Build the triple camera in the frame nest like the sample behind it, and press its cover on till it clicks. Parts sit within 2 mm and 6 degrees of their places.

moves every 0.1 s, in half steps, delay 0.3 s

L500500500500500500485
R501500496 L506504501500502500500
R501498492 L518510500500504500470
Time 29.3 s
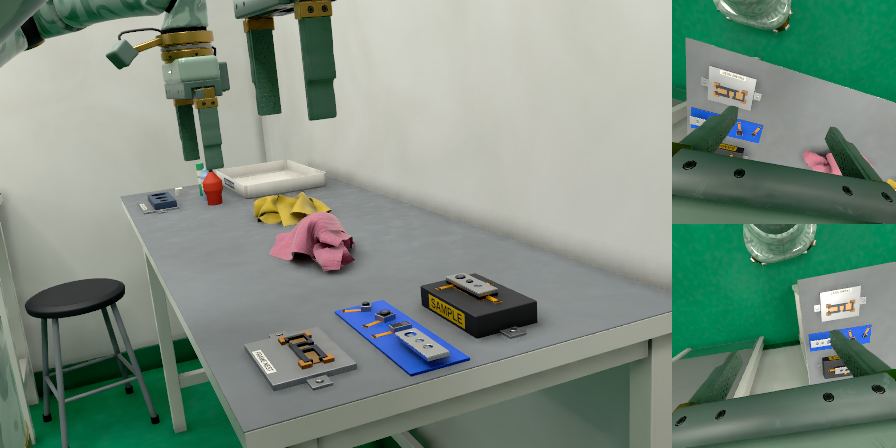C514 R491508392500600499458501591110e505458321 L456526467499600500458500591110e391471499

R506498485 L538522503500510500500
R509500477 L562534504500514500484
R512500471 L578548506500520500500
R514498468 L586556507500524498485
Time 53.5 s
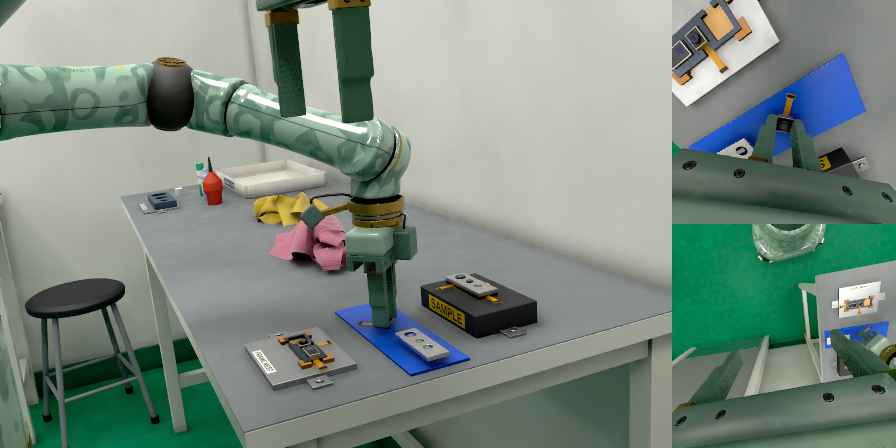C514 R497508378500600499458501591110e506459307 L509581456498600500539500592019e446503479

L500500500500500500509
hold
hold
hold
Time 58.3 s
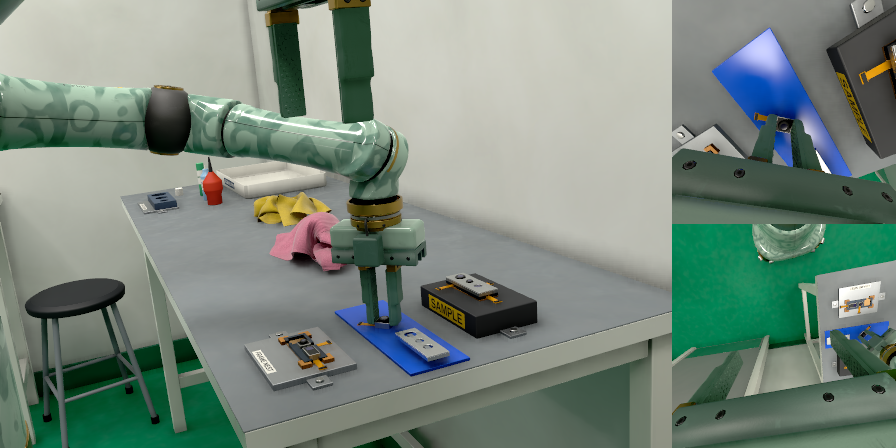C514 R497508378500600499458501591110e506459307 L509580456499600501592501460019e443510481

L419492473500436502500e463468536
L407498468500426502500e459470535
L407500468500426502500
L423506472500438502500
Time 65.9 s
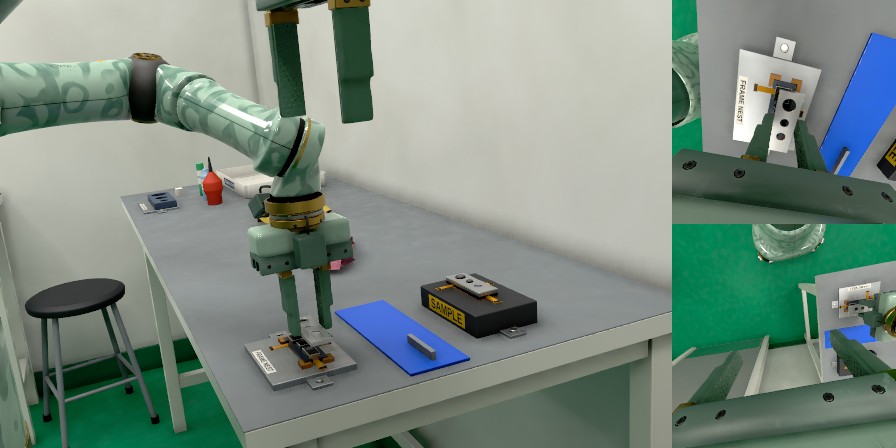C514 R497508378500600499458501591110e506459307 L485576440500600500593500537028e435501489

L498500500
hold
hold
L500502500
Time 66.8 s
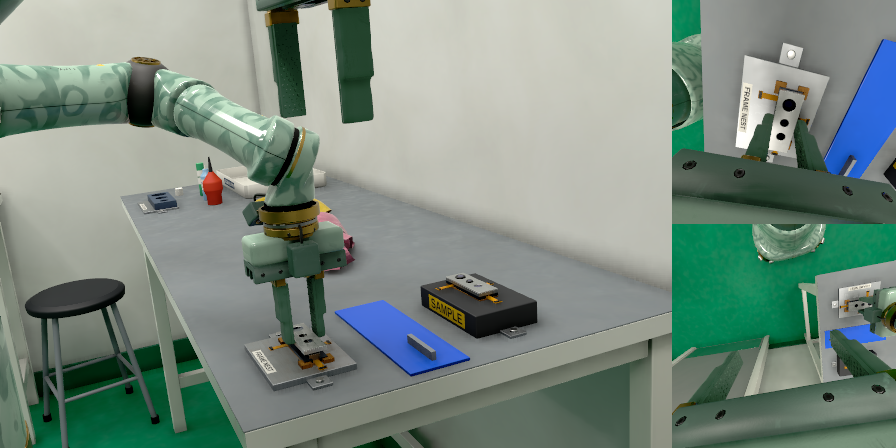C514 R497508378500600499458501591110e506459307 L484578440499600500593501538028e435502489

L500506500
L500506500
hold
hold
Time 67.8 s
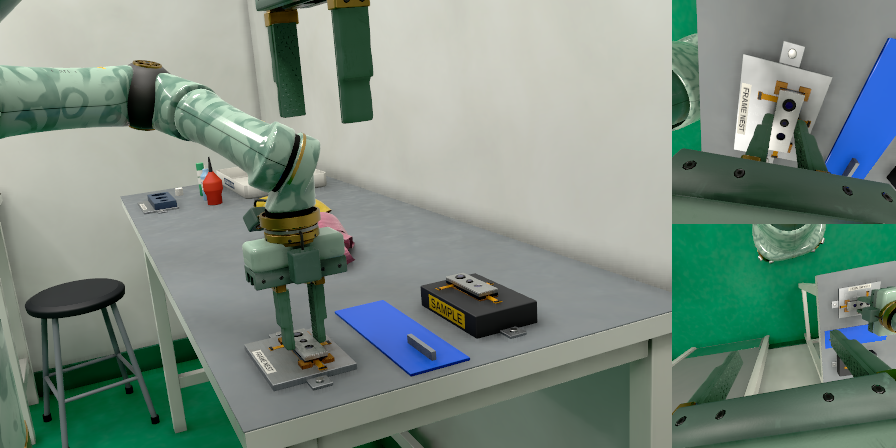C514 R497507378500600499458501591110e506459307 L484580440499600500593501538028e435503489

L498520502
hold
hold
L500512500
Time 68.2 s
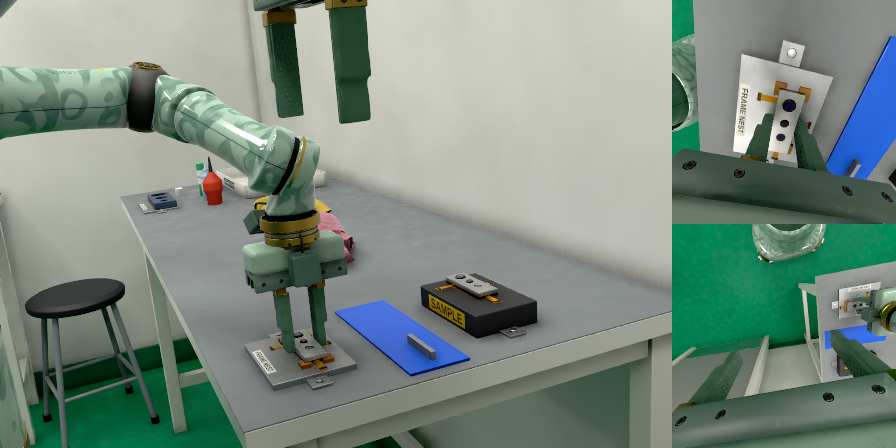C514 R497508378500600499458501591110e506459307 L484580440500600500593500537028e435504488

L498504500
L498498500
L498494500
L500492500
L500492500
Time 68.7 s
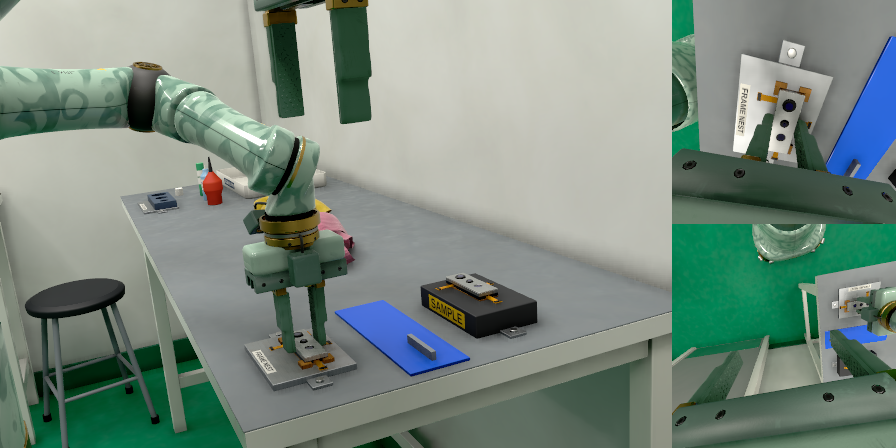C514 R497508378500600499458501591110e506459307 L484580440500600500593500537028e435503489

hold
hold
hold
L498502500502500500500
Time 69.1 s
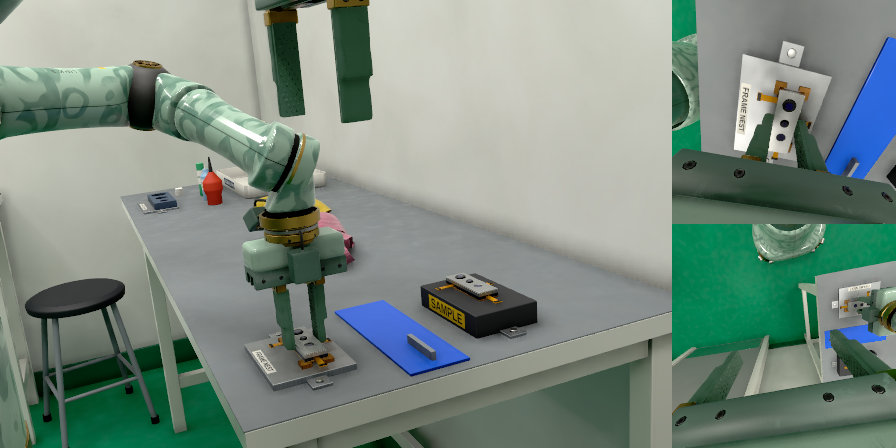C514 R497507378500600499458501591110e506459307 L484579440499600500593501537028e435503489

L498506502502502502500
L498506500502502502500
L500502500502500500515
hold
hold
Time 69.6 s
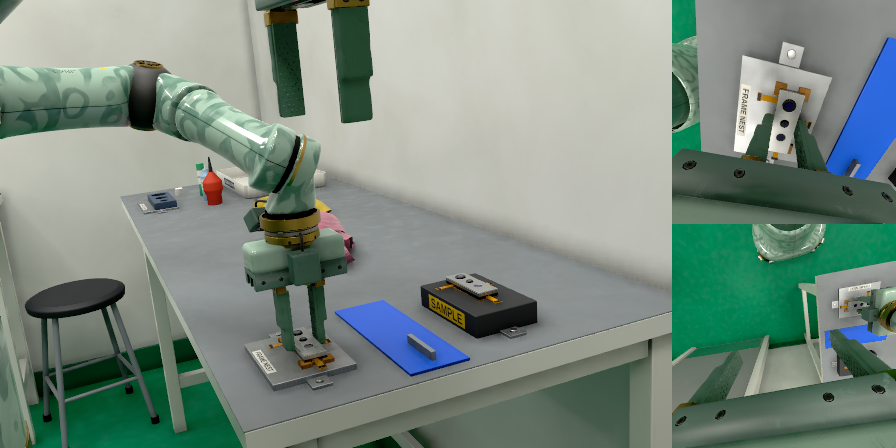C514 R497508378500600499458501591110e506459307 L484580440498600501593501536028e435503488

hold
L498498500
L498488500
L498476500
L500454500
L500436500
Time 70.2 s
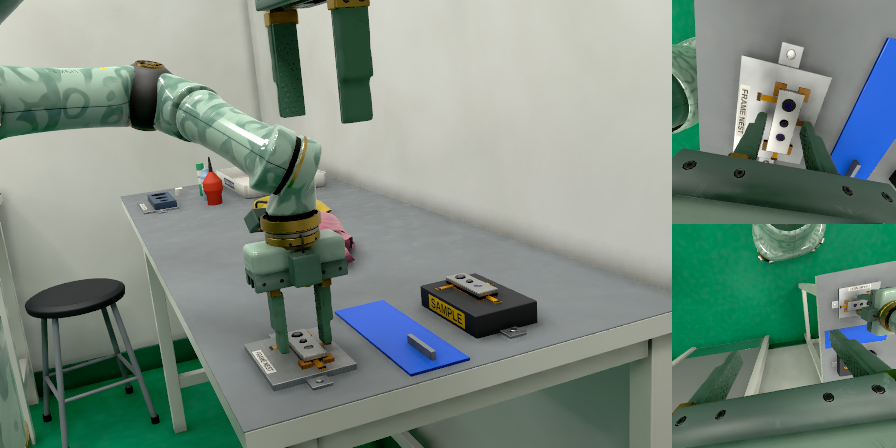C514 R497508378500600499458501591110e506459307 L484580440499600501593501537043e436502488

L498426500
L498426500
L498442500
L500462500
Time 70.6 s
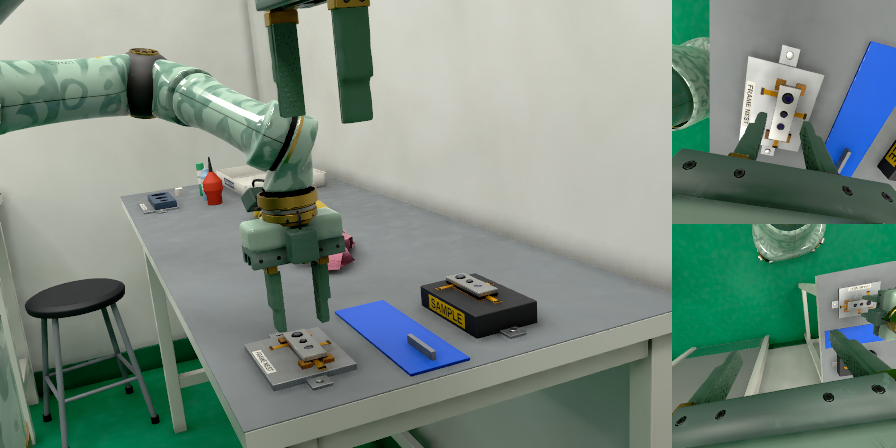C514 R497508378500600499458501591110e506459307 L484570440499600501593500537043e434495489

L498482500
hold
hold
hold
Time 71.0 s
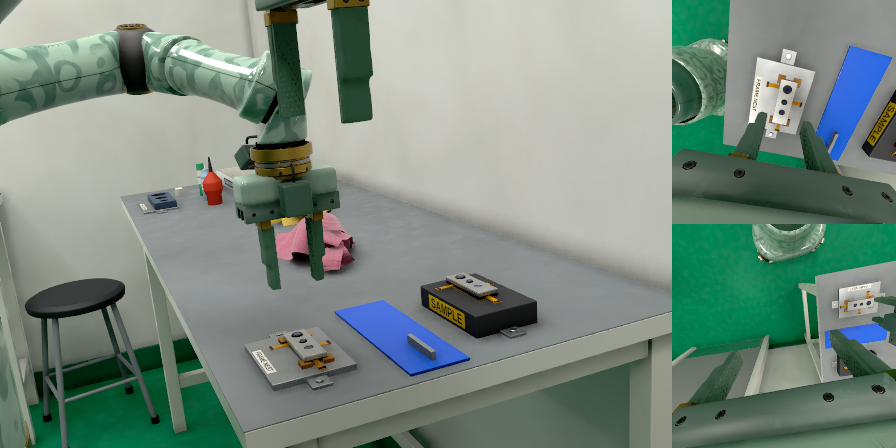C514 R497508378500600499458501591110e506459307 L484559440499600501593501537043e434490489

L500500498
hold
hold
hold
hold
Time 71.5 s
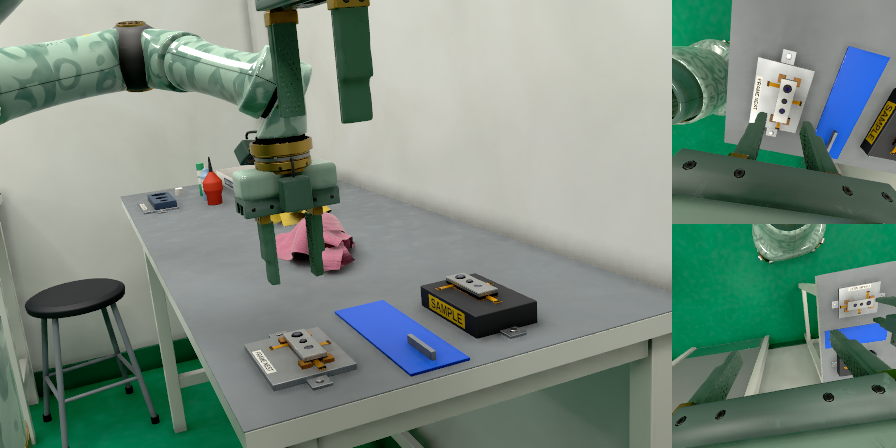C514 R497508378500600499458501591110e506459307 L484559440499600501593501537043e434490489

hold
hold
hold
hold
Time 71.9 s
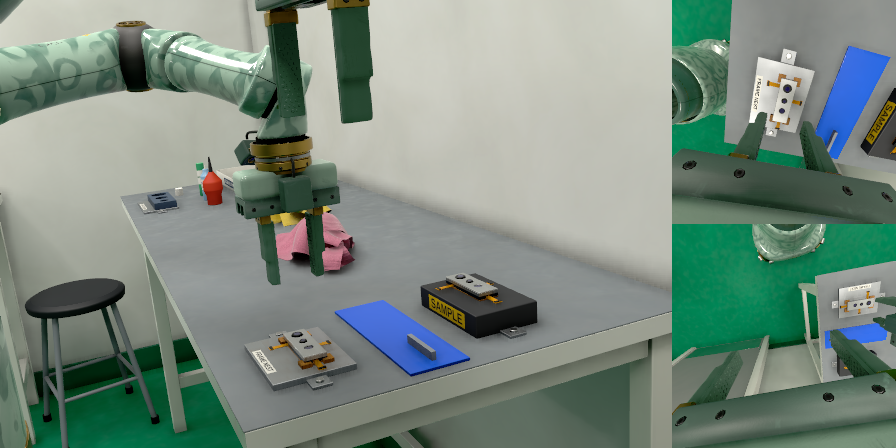C514 R497508378500600499458501591110e506459307 L484559440499600501593501537043e434490489

hold
hold
hold
hold
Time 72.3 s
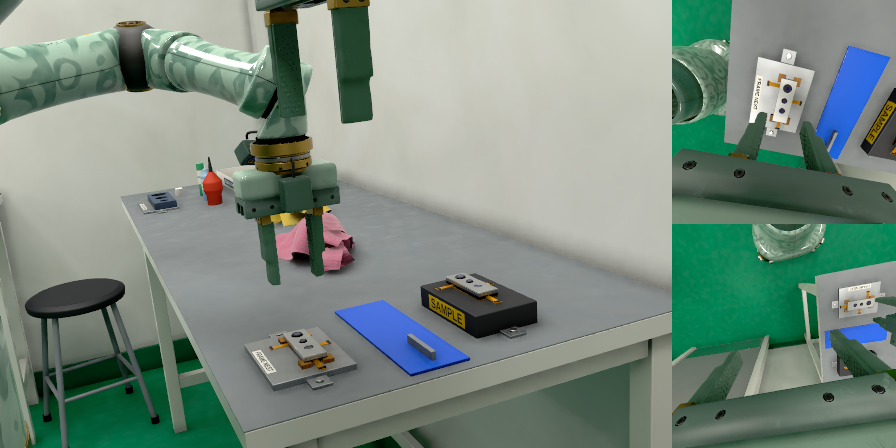C514 R497508378500600499458501591110e506459307 L484559440499600501593501537043e434490489

done
